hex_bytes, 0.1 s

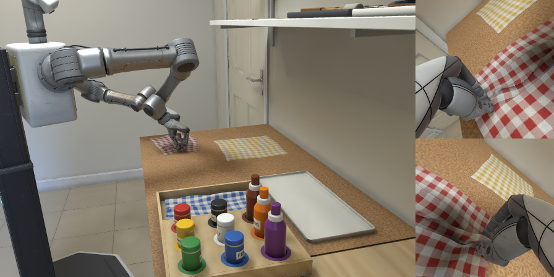R -146 550 1540, 0 100 0, 99 0 16, 0, tips 18 45 132, 19 59 134, 7 48 67, -11 47 60. L -203 543 1733, -2 100 0, -99 -2 -16, 0, tips 18 -47 134, 17 -60 137, 7 -48 68, -11 -47 60. Base. Camera 568, -1 32 95, 100 4 0

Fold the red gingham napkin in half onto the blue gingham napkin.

800800800800800800FFF8008117F8800800800800800800800800800800800800800800800FFF800800800800800800800800800800800800800800800
